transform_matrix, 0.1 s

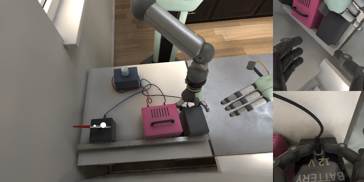R 658 108 796, 26 10 -96, -26 96 3, 20, tips 0 -20 129, 23 85 141, 0 18 131, -23 86 141. L 710 205 998, 28 -58 -76, -48 61 -64, 60, tips 0 40 145, 23 -38 146, 0 -38 147, -23 -38 147. Base. Camera 940 -75 1470, -46 -12 -88, -15 99 -6
right matrix: -0.929 -0.263 0.260 0.658 -0.245 0.964 0.100 0.108 -0.277 0.029 -0.960 0.796; gripper: 0.020; thumb: 0.000 -0.020 0.129; index: 0.023 0.085 0.141; middle: 0.000 0.018 0.131; ring: -0.023 0.086 0.141
left matrix: -0.831 -0.478 0.284 0.710 -0.546 0.605 -0.579 0.205 0.105 -0.636 -0.764 0.998; gripper: 0.060; thumb: 0.000 0.040 0.145; index: 0.023 -0.038 0.146; middle: 0.000 -0.038 0.147; ring: -0.023 -0.038 0.147
base: 0.000 0.000 0.000

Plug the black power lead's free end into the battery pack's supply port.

right matrix: -0.929 -0.263 0.260 0.658 -0.245 0.964 0.100 0.109 -0.277 0.029 -0.960 0.796; gripper: 0.025; thumb: 0.000 -0.022 0.129; index: 0.023 0.098 0.133; middle: 0.000 0.021 0.130; ring: -0.023 0.099 0.132
left matrix: -0.831 -0.478 0.284 0.710 -0.547 0.606 -0.578 0.205 0.104 -0.636 -0.765 0.999; thumb: 0.000 0.039 0.145; index: 0.023 -0.037 0.146
